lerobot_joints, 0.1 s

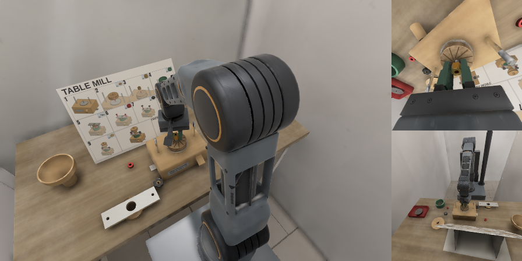R joints 5 6 123 0 50 -161, 412 -28 136, 0 0 -100, 40 92 0, 19. Torso joints 488. Base. Camera 7 127 662, 56 -33 -76, -51 -86 0
{"j1.pos": 4.5, "j2.pos": 6.1, "j3.pos": 123.4, "j4.pos": -0.1, "j5.pos": 50.3, "j6.pos": -161.0, "grip.pos": 20, "t1.pos": 488.1, "forward.pos": 0.0, "left.pos": 0.0, "turn_left.pos": 0.0}

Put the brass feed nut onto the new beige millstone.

{"j1.pos": 4.5, "j2.pos": 6.8, "j3.pos": 123.7, "j4.pos": -0.1, "j5.pos": 49.3, "j6.pos": -160.9, "grip.pos": 0, "t1.pos": 488.1, "forward.pos": 0.0, "left.pos": 0.0, "turn_left.pos": 0.0}
